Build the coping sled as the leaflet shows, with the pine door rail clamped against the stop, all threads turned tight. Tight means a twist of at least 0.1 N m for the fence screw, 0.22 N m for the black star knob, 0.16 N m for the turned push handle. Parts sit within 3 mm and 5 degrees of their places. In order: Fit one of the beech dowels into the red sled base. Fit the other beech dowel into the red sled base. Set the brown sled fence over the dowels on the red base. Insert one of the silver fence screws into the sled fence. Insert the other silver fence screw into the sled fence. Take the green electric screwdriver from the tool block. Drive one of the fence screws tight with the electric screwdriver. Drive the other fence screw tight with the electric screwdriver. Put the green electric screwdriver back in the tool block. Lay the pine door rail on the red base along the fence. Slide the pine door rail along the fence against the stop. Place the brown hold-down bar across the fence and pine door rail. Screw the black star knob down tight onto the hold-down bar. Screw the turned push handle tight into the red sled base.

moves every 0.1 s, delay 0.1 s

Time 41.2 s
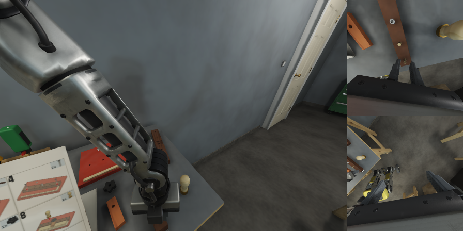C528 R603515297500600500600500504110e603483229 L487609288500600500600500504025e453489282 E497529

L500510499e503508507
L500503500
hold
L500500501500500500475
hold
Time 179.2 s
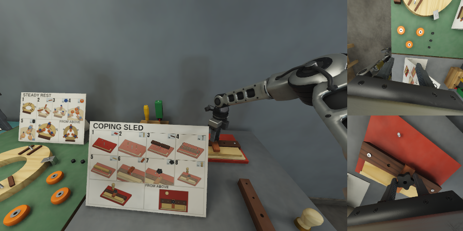C528 R554604371500600500582500557043e576516312 L391545302500600500522500597058e378509234 E483529

R500501501500555500500e501501500
R500501501500555499500
R500501501500556499500e500501500
R500501501500556500500
R500501501500555500500e500501500
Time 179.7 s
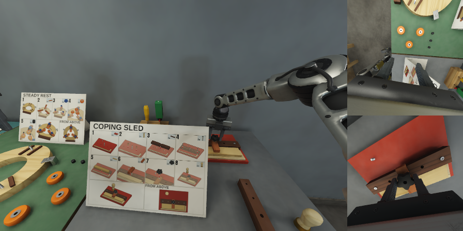C528 R554605371500600500592500460043e576516312 L391545302500600500522500597058e378509234 E483529

R500501501500555499500
R500501501500556499500e501502500
R499501501500556499500
R500501501500555500500e501501500
R500501501500555500500
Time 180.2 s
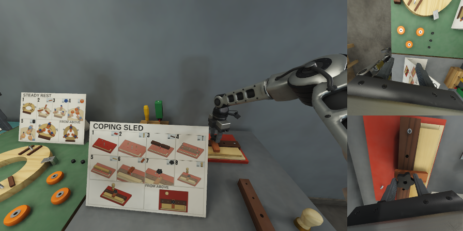C528 R554605371500600500515500401043e576516312 L391545302500600500522500597058e378509234 E483529

R500501501500555500500e500501500
R499501501500555500500
R499501501500552500512
R499501501500533500500
R500501500500509499500
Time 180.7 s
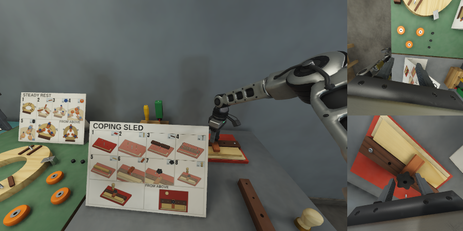C528 R554605371500600500428500431055e575515312 L391545302500600500522500597058e378509234 E483529

R501501500500480500500
R500501500500457500500
R501501500500447500500
R500500499500446500500
R500500500500446500500
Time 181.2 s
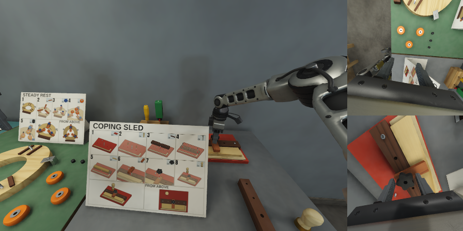C528 R554605371500600500477500403055e577517312 L391545302500600500522500597058e378509234 E483529

R500500500500446500500
R500500500500446500500
R500500500500445500500e502502500
R500500500499445500500
R500499500499446500500e498499501
